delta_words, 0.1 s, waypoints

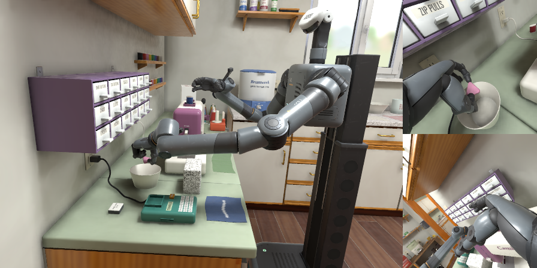R 33 92 1225, -3 14 -99, -99 -17 1, 96, tips 17 -13 122, 29 106 124, 6 107 125, -18 107 121. L -212 375 983, -13 95 30, 87 25 -43, 16, tips 17 -24 108, 26 -68 109, 6 -44 66, -13 -41 58. Camera 477, 1 25 97, 100 -4 0

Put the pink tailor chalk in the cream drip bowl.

R right 0 tipaway 0 L left 1 down 23 away 6 tipaway 0 close 14t501497499i500504499m500500500r500500500
